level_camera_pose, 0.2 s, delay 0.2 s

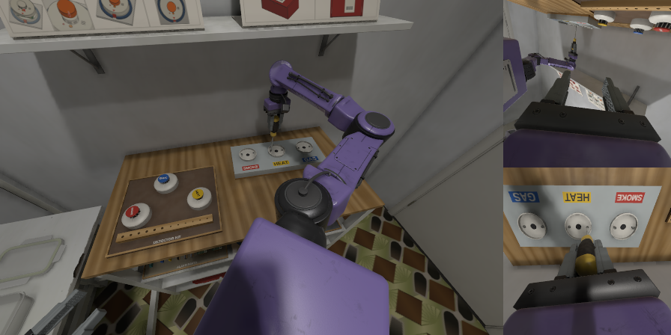R 100 437 622, 0 100 0, -93 0 -37, 30. L -344 452 10, 46 6 89, -89 1 46, 60. Base. Head -62 49. Camera 646, 0 76 66, 100 0 0
R525609405500600500407500463030 L414613253546506589411501546060 B500500500 E500500

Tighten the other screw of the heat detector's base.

R524610405500600500416500555020
